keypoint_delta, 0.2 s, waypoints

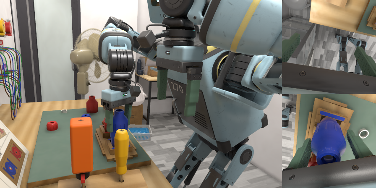R -60 269 620, 0 100 0, -63 0 -77, 69. L 80 127 432, 1 100 0, -37 0 93, 110. Base. Camera 383, 1 25 97, 100 -5 0

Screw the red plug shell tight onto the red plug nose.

R500477501505500508495500493 L500500500
